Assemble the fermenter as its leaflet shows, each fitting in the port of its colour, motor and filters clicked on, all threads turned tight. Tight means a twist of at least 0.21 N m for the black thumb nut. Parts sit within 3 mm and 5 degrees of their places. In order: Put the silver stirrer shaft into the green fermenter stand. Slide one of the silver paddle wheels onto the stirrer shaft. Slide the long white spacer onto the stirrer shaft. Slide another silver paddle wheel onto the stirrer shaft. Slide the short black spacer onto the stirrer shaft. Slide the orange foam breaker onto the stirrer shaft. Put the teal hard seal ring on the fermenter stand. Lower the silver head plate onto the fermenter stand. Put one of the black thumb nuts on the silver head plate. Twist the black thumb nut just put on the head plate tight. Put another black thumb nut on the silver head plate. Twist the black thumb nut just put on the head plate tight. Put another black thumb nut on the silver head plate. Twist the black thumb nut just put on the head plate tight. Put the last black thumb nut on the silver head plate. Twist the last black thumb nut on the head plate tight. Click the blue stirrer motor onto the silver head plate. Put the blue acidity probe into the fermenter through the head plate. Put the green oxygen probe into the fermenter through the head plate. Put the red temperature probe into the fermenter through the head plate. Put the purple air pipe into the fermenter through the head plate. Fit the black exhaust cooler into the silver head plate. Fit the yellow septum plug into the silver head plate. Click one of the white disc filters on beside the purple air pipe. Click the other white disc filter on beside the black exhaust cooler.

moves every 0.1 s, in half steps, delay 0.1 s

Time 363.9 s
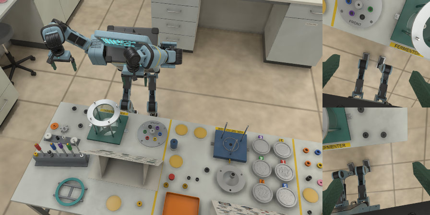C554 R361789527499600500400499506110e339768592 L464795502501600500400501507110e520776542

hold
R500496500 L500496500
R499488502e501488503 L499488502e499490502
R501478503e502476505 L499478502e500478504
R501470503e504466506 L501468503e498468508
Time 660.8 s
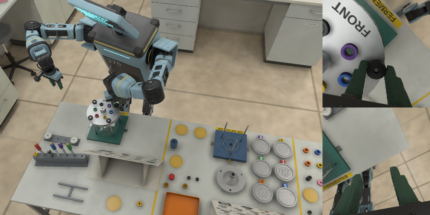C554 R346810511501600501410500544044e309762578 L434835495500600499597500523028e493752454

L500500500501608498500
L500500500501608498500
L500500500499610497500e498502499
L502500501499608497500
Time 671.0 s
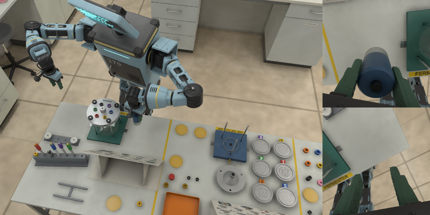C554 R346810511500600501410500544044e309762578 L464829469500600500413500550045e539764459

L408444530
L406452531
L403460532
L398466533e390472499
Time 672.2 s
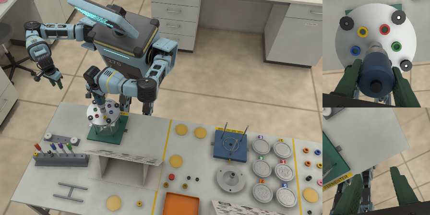C554 R346810511501600501410500544044e309762578 L414812486500600500413500550045e485751456

L500500500
L501514498
L502528496498500499500
L502530496
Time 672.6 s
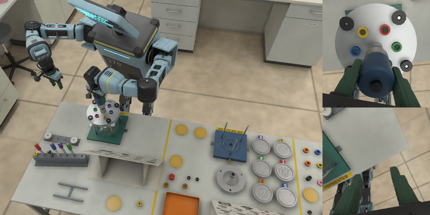C554 R346810511501600501410500544044e309762578 L414814486500600500413500550045e485752456

L499524497
L498520499
L500520500
L502520501
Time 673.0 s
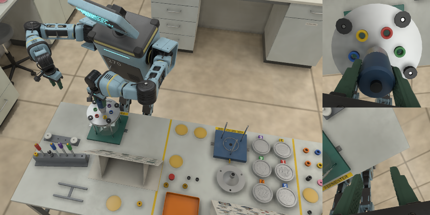C554 R346810511501600501410500544044e309762578 L414820485500600499414501550045e484755455

L501520498
L501518498
L501524498
hold
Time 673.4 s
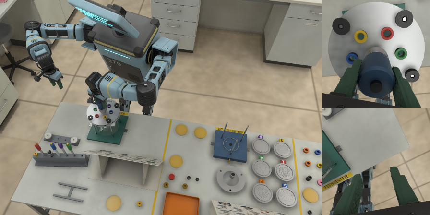C554 R347810512500600501410500544044e309762578 L414822485500600499414500550045e484757455

hold
hold
hold
L503514499
L503506499
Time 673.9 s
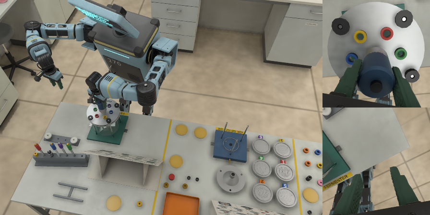C554 R347810512501600501410500544044e309762578 L414823485499600499414500550045e484757455

L503498499
L503492499e501488503
hold
L503490499
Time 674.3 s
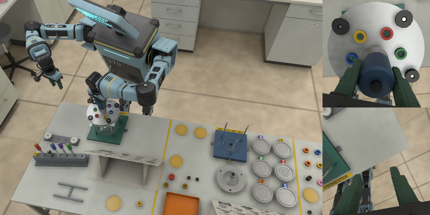C554 R346810511501600501410500544044e309762578 L414823485500600499414500550045e484756455

hold
hold
L503492499500500500515
hold
hold
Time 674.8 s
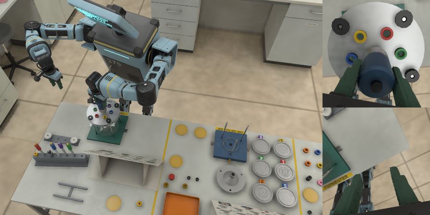C554 R346810511500600501410500544044e309762578 L414822485499600499414500550059e484755455

L500502500
hold
hold
hold
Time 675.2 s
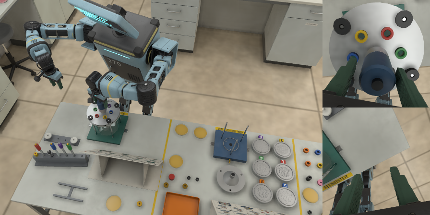C554 R346810511501600501410500544044e309762578 L414822485499600499414500550060e484755455

R500478500500496500500 L500472500
R500462500499490502500 L503444499501500498500
R500470500497478501500 L518428491
R499488502500468500500 L536432480503498499500
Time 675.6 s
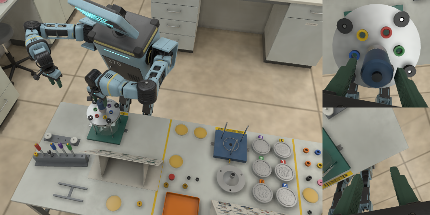C554 R346805511500600500408500539044e309760578 L414814485500600499414501550060e487751456

R497496501500464500500 L561458465
R497500501500462500500 L581484450500498500500e595494492
R499500502500462500500 L592496446500496500500
R499498502500462500500 L592496446500496500500
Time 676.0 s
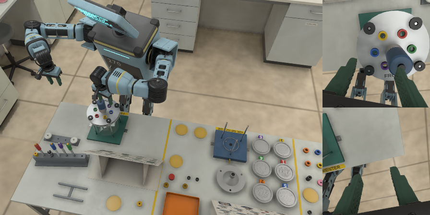C554 R346804512500600500401500516044e309761578 L426806478500600500413500549060e500749454

R499500502500462500500 L589498447
R497500501500462500500 L589498447501496498500
R497500501500462500500e500496504 L591496448e599512520
R499500502500464500500 L592496446500496500500e595512528
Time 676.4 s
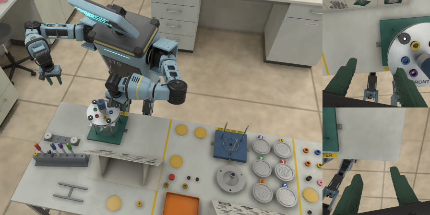C554 R346804512500600500401500486044e309762579 L446805466500600500412500547060e523753455

R501500503500472500500 L587496448e586518530
R499502502500480500500 L580498452499498497500e573520528
R498500499499490502500 L563498461499498497500e557514525
L546500473
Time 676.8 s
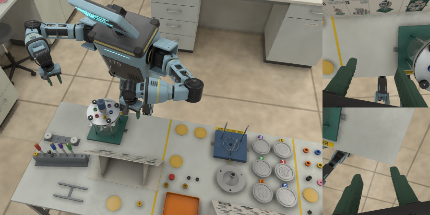C554 R345804512500600500407500464044e309761579 L467804454500600500411500545060e545757463

R500498500500500500500 L525498485500498500500
hold
hold
hold
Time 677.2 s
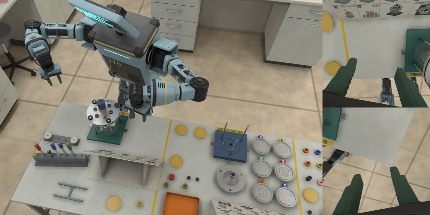C554 R345804512500600500407500464044e309761579 L472804451500600500410500544060e547758464

hold
B500499501
B500497508
B500492520
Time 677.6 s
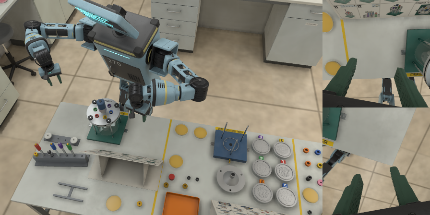C554 R345804512500600500407500463044e309761579 L472804451500600500410500544060e547758464

B501486535
B502481548
B502477558
B502474566
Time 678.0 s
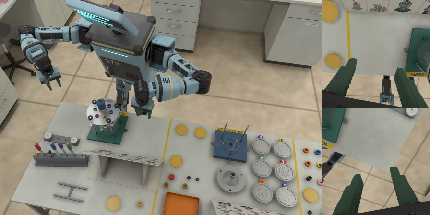C554 R347804501500600500413500451044e301761561 L480804458500600500405500530060e553758482

B502473570
B502472573
B503472571
B503474567
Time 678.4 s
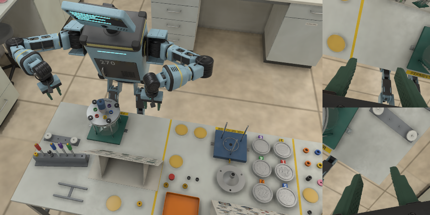C554 R352804486500600500424500435044e296761540 L491804469500600500401500512060e558758503

B502477558
B501481548
R502500501 B501486537
B500492522
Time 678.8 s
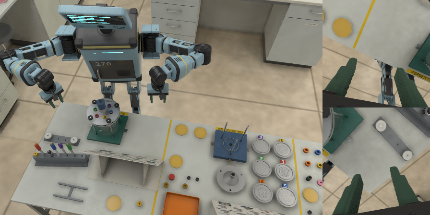C554 R358804473500600500437500423044e294761513 L498804481500600500400500494060e558758530

B500497508
hold
hold
hold
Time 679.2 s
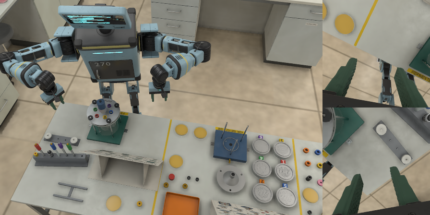C554 R359804472500600500438500422044e294761511 L499804482500600500400500492060e557758532

hold
R494512480500496500494
R490522455500492500500
R484534435500490500500
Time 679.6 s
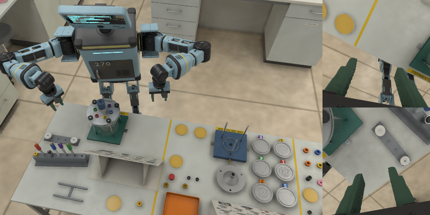C554 R358807467500600500440500420038e294762509 L499804482500600500400500492060e557758532

R481538423500488500500
R481542418500486500500
R480544417497484501500
R480544417497484501500e527510471
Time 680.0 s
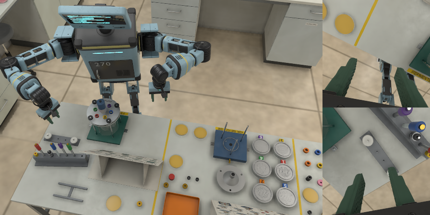C554 R354815450500600501449501414038e299766503 L499804482500600500400500492060e557758532

R480542415498486499500e533508467
R481538418498488499500
R482538427497488501500
R485530442497490501500
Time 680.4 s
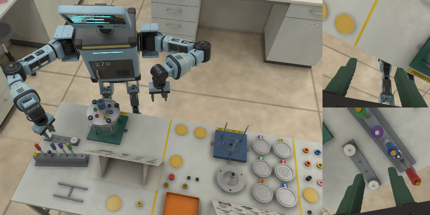C554 R349824432500600501458501409038e307769496 L499804482500600500400500492060e557758532

R492520461499492502500
R497510479
R499504493
R498500499498500499500
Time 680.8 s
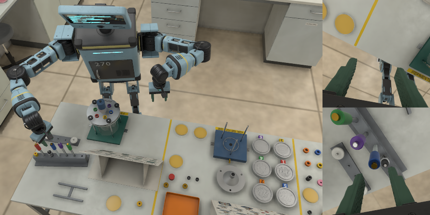C554 R348827427500600501461500408038e310771493 L499804482500600500400500492060e557758532

hold
R503502499
R511512496
R518524495
